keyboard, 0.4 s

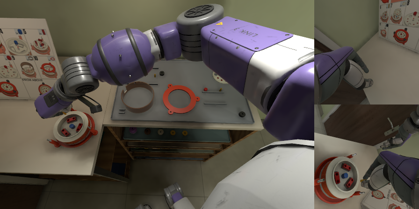R -318 437 228, -29 90 32, -85 -9 -53, 0, tips 15 37 125, 16 54 126, 6 44 66, -10 41 59. L -532 400 139, 0 100 0, 96 0 -27, 9, tips 15 -29 124, 15 -64 125, 7 -43 74, -10 -40 66. Base. Head -29 60. Camera 533, 0 86 51, 100 0 0

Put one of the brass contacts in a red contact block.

R> a4 s3 q1 L> x1
